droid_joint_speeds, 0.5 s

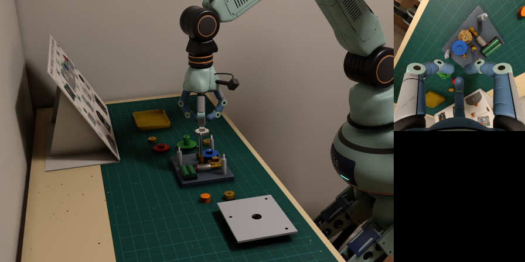R joints -13 19 87 -3 63 0, 492 111 115, 0 -1 -100, 97 24 0, 22, tips 0 -19 132, 16 9 132, -16 9 133. Torso joints 187. Base. Camera 779 1306 621, -20 -90 -40, -97 23 -3

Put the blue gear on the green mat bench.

[-0.06, -0.02, 0.06, -0.02, -0.02, 0.13, 0.85, 0.000, 0.000, 0.000, 0.000, 0.000, 0.000, 0.000, 0.000, 0.000, 0.000, 0.000, 0.000, 0.000]
